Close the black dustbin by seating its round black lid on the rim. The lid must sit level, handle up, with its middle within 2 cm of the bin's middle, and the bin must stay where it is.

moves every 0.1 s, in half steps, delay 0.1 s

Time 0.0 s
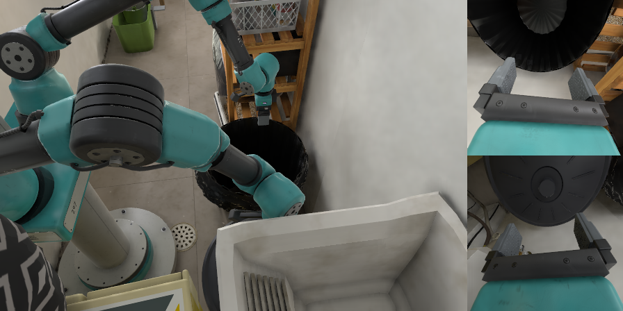C552 R519701340499600500496500600094 L518714470500600500495500600094

hold
R501488502 L500502490
R502472506 L501506472
R504446512 L501510446500502497500
R506422518 L503516422499504496500
R507402522 L502518405499506496500
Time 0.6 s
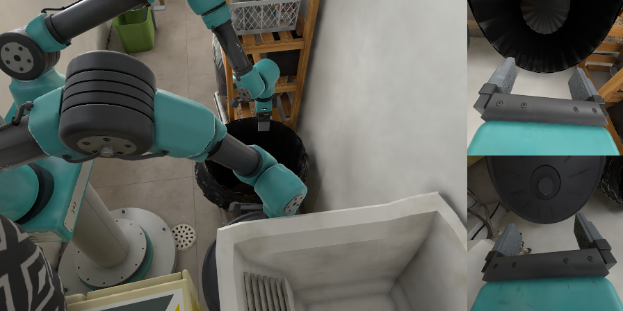C552 R519693342500600500496500600094 L518715461502600500496500600094

R506396524 L503520396500506497500
R507396525 L503520396500504497500
R508396524 L503520396499504496500
R507394522 L503520396499504496500
R506394524 L504520394499504496500
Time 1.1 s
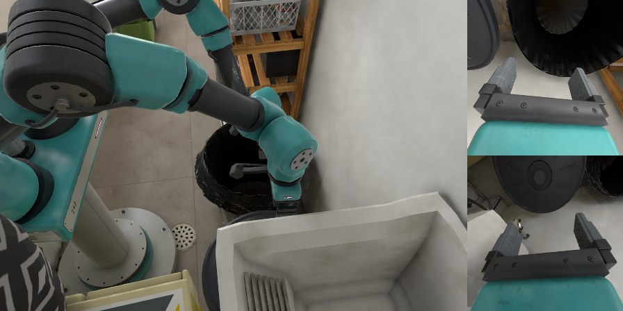C552 R521661349500600500496500600094 L519721430505600500501500600094

R507402522 L504520394499506496500
R506410521 L502522395499506496500
R505428516 L502522395501504494500
R503452510 L503520396499504496500
R502474506 L504520394499506496500
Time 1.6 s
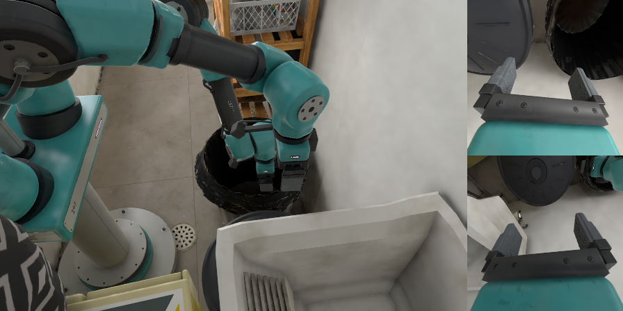C552 R523641354500600500496500600094 L519727404509600500505500600094

R502490503 L504520394499506496500
L502522395499504496500
L503520399499504496500
L504520394499504496500
L504520394499506496500
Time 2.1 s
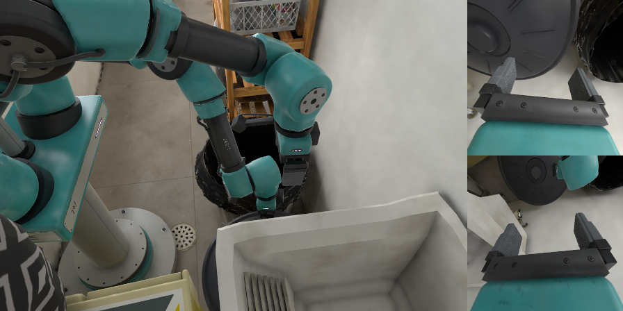C552 R523639354499600500496500600094 L520732376512599499509500600094

L502524395499506496500
L502526395499504496500
L504528406500502497500
L503530419
L502530443
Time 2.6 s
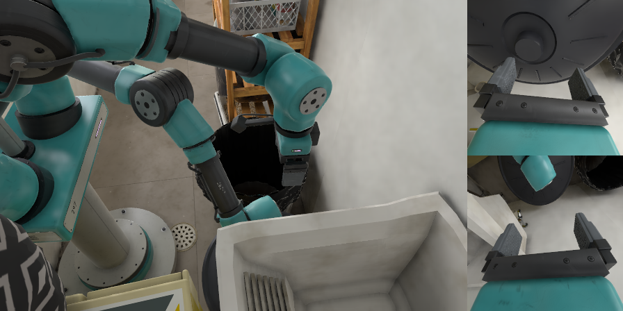C552 R523639354499600500496500600094 L520739348515599498513500599094

L501526462
L501516482
L500508493
hold
hold
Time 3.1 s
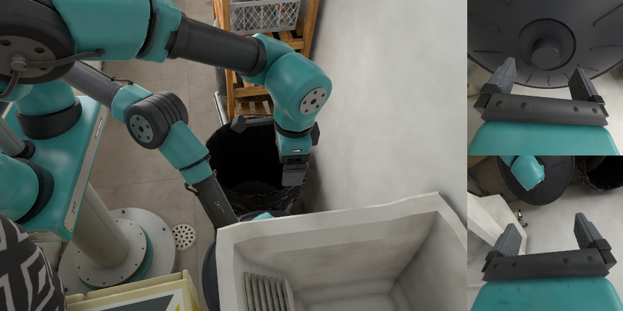C552 R523639354499600500496500600094 L520744341515599498513500599094

L501502502500500500496
L503514500
L503530500500500500492
L502544499
L502546499499502498496
L502540499
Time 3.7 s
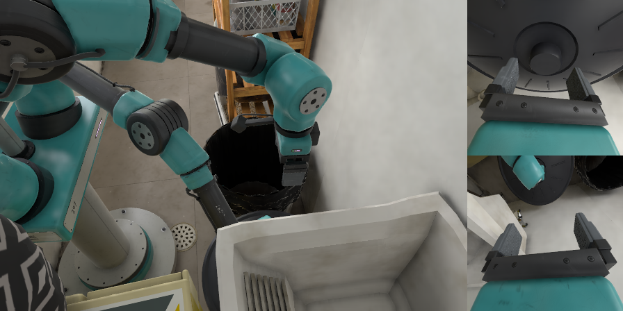C552 R523639354500600500496500600094 L521751341515599498513500599082

L503528500
hold
L500504500
L502500499500498500460
L500500500500500500460
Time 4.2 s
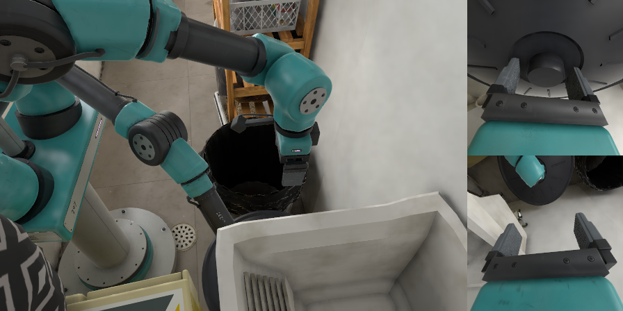C552 R523639354500600500496500600094 L521756341516599498514500599082

L500500500500500500460
L500500500500500500460
L500500500500500500490
L500500500500500500490
L500500500500500500490
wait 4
L500482500
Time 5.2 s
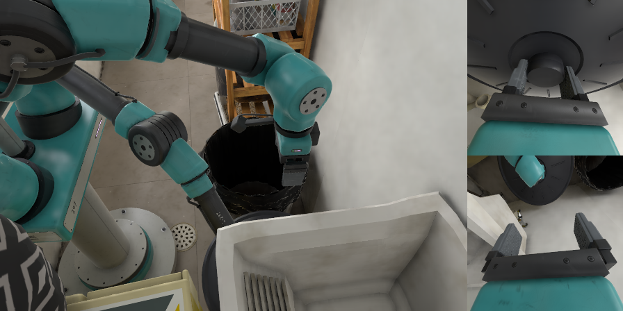C552 R523639354499600500496500600094 L521756341516599498514500599058

L501460502
L504430505
L499414516
L497418545
L493442579
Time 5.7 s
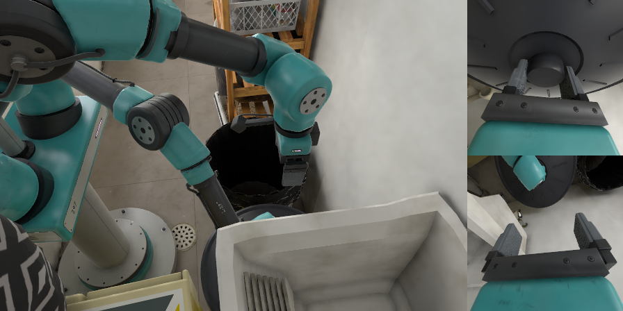C552 R523639354499600500496500600094 L521741344516599497514500599058

L492466597
L491478606
L491490606501498502500
L490494609
L490496611
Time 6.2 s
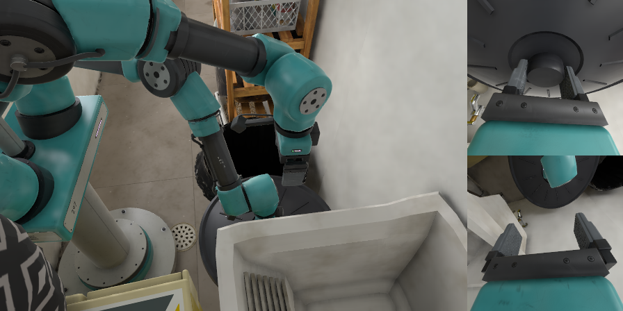C552 R523639354499600500496500600094 L519734371516599498513500599058

L490498609
L491498606
L491498606
L490498609
L491498606
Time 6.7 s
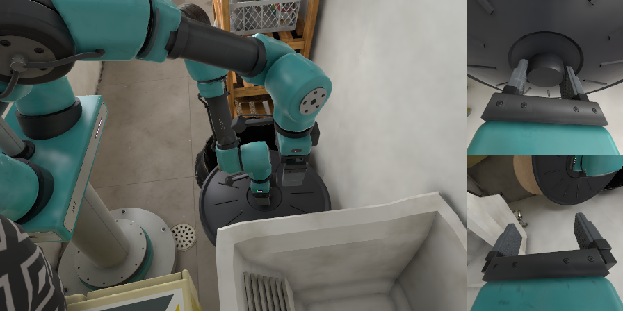C552 R523639354500600500496500600094 L517734401515599498513500599058

L492498607
L491498606
L489498610
L490498609
L492500607
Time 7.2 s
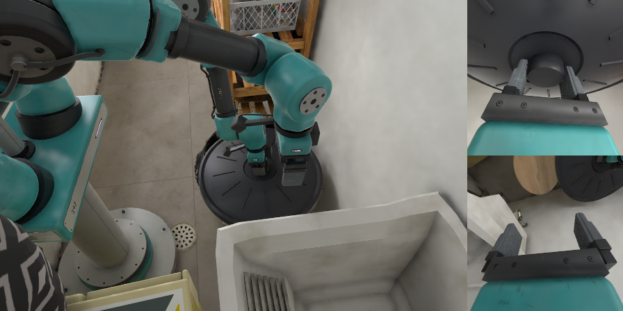C552 R523639354500600500496500600094 L514734430515599498513500599058

L492502605
L493506602
L492512597
L492526572
L496534544502498499500
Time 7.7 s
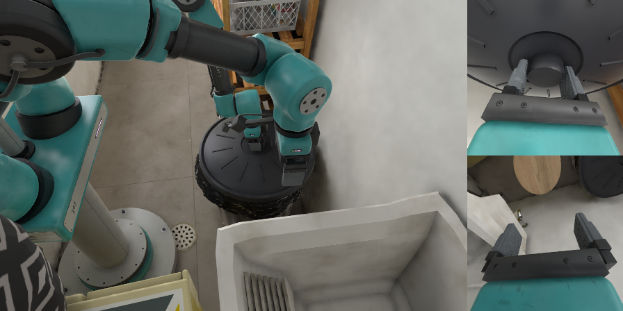C552 R523639354500600500496500600094 L512737458515599498513500599058

L497534520
L499528506
L500514500
hold
hold
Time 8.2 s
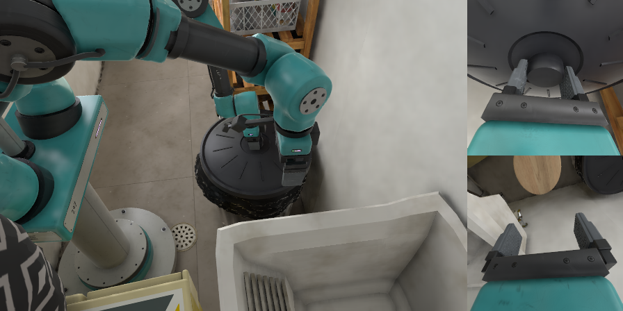C552 R523639354500600500496500600094 L512744462516599499513499599058

hold
L499500498
L498504497
L498508497
L498508497
L497508500
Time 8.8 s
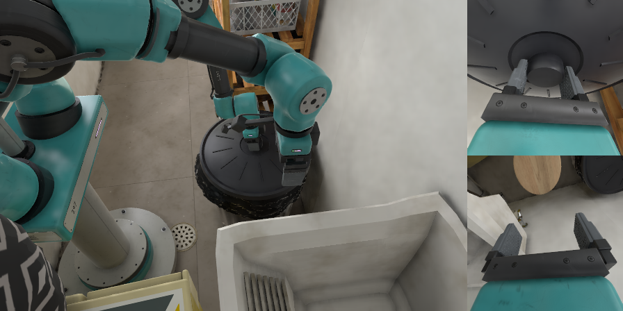C552 R523639354499600500496500600094 L512746461516599499513499599058

L497508500
L500510500
L500510500
L500508500
L500508500
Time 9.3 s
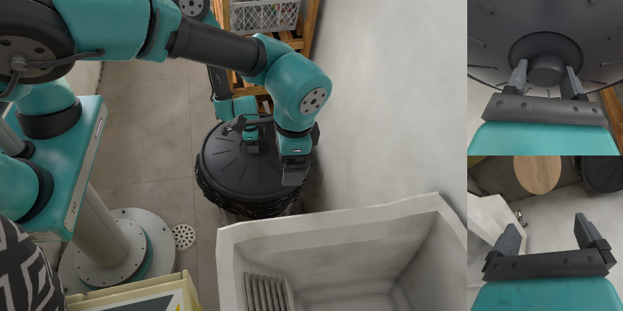C552 R523639354499600500496500600094 L511748461516599499513499599058

L500508500
L500510500
L500510500
L500498500500500500500
hold
hold
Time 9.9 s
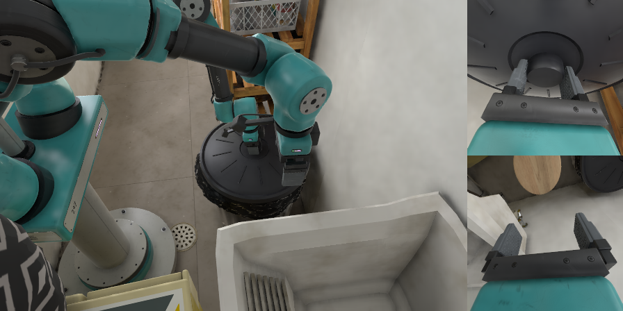C552 R523639354499600500496500600094 L511750461516599498512500599058

hold
hold
hold
L500500500500500500514
hold
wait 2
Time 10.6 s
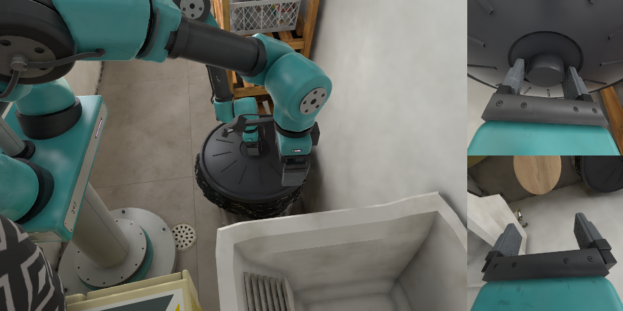C552 R523639354499600500496500600094 L511750461516599498513500599072

L500500500502502499522
L500488500
L500472500500500500500
L499450498
L498430497
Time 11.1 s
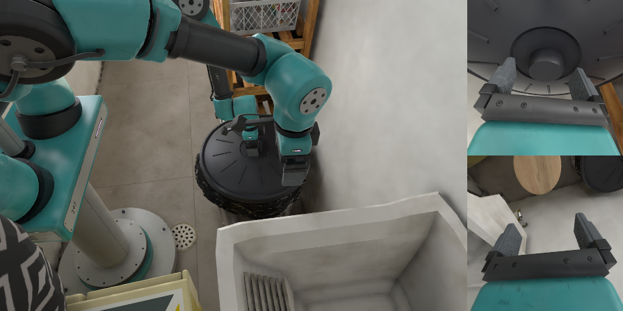C552 R523639354499600500496500600094 L511744461516599498513500599094

L488420484
L476420468
L469432460
L469448460
L474464470
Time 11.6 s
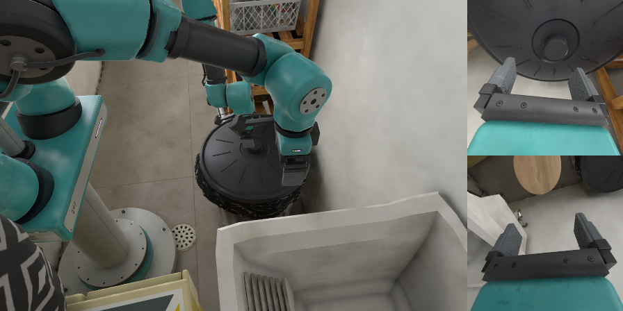C552 R523639354499600500496500600094 L505725453516599498513500599094

L482474476
L490488487
hold
hold
hold
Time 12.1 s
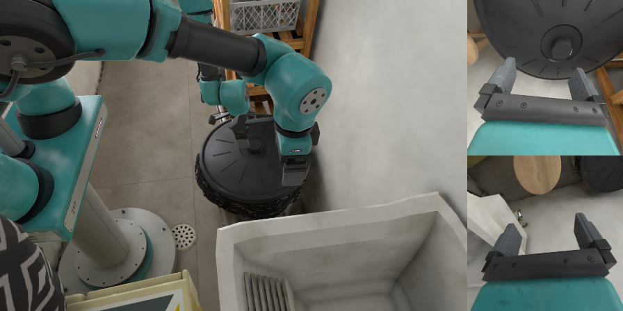C552 R523639354499600500496500600094 L502722450516599498513500599094

hold
hold
hold
hold
hold
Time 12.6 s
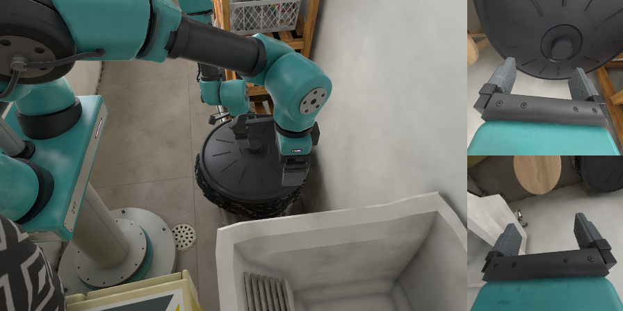C552 R523639354499600500496500600094 L502722450516599498513500599094

done
